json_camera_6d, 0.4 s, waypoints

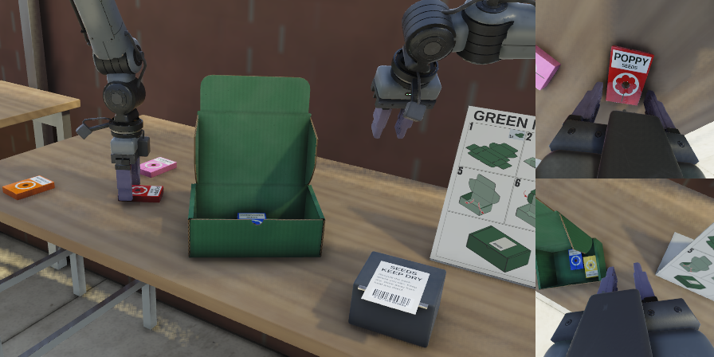R 210 -88 952, -10 59 80, 99 0 12, 32. L -305 19 1209, -5 92 39, 2 39 -92, 74. Base. Camera 525, 5 -92 -39
{"right": {"position": [0.210, -0.088, 0.952], "rotation": [-0.068, -0.805, 0.590, 0.993, 0.002, 0.118], "gripper": 0.032}, "left": {"position": [-0.305, 0.019, 1.209], "rotation": [0.999, 0.037, 0.036, 0.018, 0.392, -0.920], "gripper": 0.074}, "base": [0.000, 0.000, 0.000]}

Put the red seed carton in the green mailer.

{"right": {"position": [0.211, -0.087, 0.952], "rotation": [-0.056, -0.805, 0.591, 0.994, 0.008, 0.106], "gripper": 0.032}, "left": {"position": [-0.305, 0.026, 1.212], "rotation": [0.999, 0.039, 0.036, 0.018, 0.393, -0.919], "gripper": 0.055}, "base": [0.000, 0.000, 0.000]}
